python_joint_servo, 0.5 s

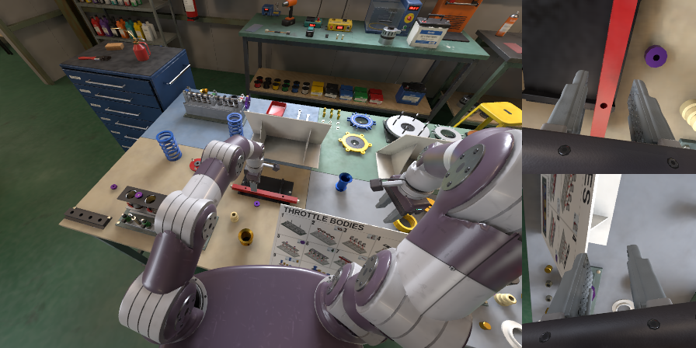R joints 38 -7 26 113 0 48 45, 289 -367 1073, 0 1 -100, 99 12 0, 38. L joints -19 60 19 56 0 45 94, 548 24 843, 0 1 -100, -97 26 1, 43. Torso joints 736. Base. Head 0 52. Camera 17 -2 1605, 61 0 -79, 0 -100 0
right.servo_j([0.666, -0.119, 0.454, 1.979, 0.007, 0.830, 0.779])
right.gripper.move(0.038)
left.servo_j([-0.328, 1.044, 0.333, 0.983, -0.009, 0.787, 1.644])
left.gripper.move(0.043)
torso.move(0.736)
base.move(0.000, 0.000, 0.000)
head.move(-0.001, 0.908)

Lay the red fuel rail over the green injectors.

left.servo_j([-0.311, 1.157, 0.346, 0.925, -0.002, 0.711, 1.626])
head.move(0.001, 0.908)
